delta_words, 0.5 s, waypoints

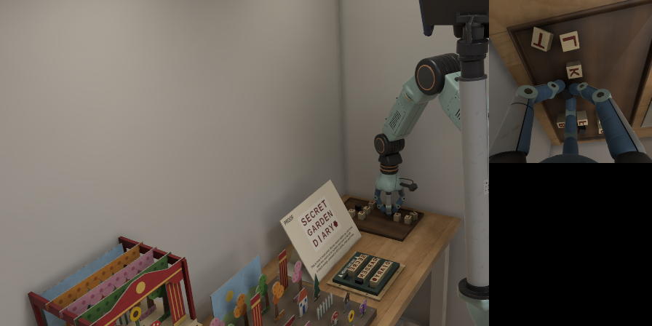R 404 917 1628, 0 100 0, -97 0 -23, 13, tips 0 -19 146, 5 3 146, -16 10 146. Base. Camera 943, -4 39 92, 99 10 0

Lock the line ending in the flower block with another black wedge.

R right 1 up 20 close 13t500503499i497498498m503498498
